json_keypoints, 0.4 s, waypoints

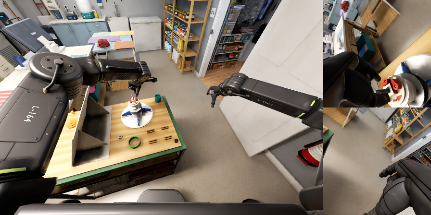R 575 -280 232, 0 0 -100, 100 0 0, 61, tips 13 -11 103, 12 89 104, 6 37 62, -8 34 56, -18 32 50. L 639 158 222, -21 22 -95, -89 -45 10, 14, tips 12 -20 105, 13 -58 106, 6 -36 62, -8 -34 56, -18 -33 50. Base. Head 0 49. Camera 133 -2 667, 66 0 -75, 0 -100 0
{"right": {"points": [575.0, -279.9, 352.0, 534.2, -280.0, 232.0, 615.5, -280.1, 231.9], "thumb": [12.9, -10.8, 103.2], "index": [12.2, 89.2, 103.7], "middle": [5.6, 36.9, 62.3], "ring": [-8.1, 33.6, 55.6], "little": [-18.0, 32.4, 49.6]}, "left": {"points": [664.8, 131.8, 336.7, 623.9, 150.1, 224.1, 654.5, 165.6, 220.8], "thumb": [12.3, -20.4, 104.7], "index": [12.8, -58.5, 105.5], "middle": [5.7, -36.4, 61.9], "ring": [-8.1, -33.9, 55.6], "little": [-17.9, -32.6, 49.9]}, "base": [0.0, 0.0, 0.000], "head": [-0.002, 0.848]}

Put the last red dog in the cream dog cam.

{"right": {"points": [575.1, -279.3, 352.2, 534.3, -279.3, 232.3, 615.5, -279.4, 232.1], "thumb": [13.0, -10.9, 103.3], "index": [12.2, 89.3, 104.0], "middle": [5.6, 36.9, 62.4], "ring": [-8.2, 34.0, 55.3], "little": [-17.7, 32.4, 49.1]}, "left": {"points": [629.9, 230.5, 440.6, 600.6, 270.4, 330.0, 634.3, 274.2, 327.6], "thumb": [12.4, -21.0, 104.7], "index": [12.8, -57.5, 105.5], "middle": [5.6, -36.4, 62.1], "ring": [-7.9, -33.9, 56.0], "little": [-17.3, -32.5, 49.2]}, "base": [0.0, -0.1, 0.000], "head": [0.000, 0.848]}
